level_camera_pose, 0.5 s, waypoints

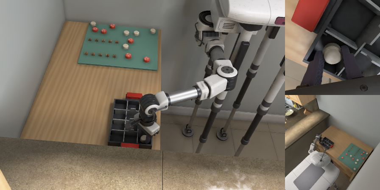R 94 1102 759, 0 100 -1, -67 0 74, 31. Base. Camera 1140, 6 74 68, 100 -8 0
R524775440500600499433500574031 B500500500

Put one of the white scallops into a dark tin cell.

R524779440500600499433500574035
